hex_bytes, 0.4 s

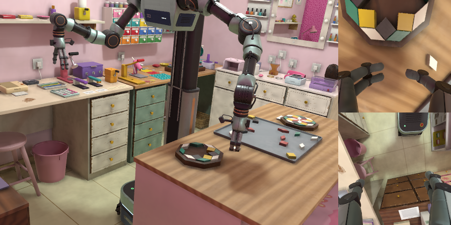R -567 387 1759, 0 100 0, 62 0 -78, 126, tips 0 -75 146, 12 74 147, -12 74 147. L 321 566 1231, -1 100 0, 27 0 96, 40, tips 0 30 130, 12 -28 131, -12 -28 131. Base. Camera 629, 3 33 94, 100 -8 0

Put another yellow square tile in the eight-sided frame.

8008008008008008000008008008008008008008008008007537E27FC800800800AD2800800800800800800800800800800800800
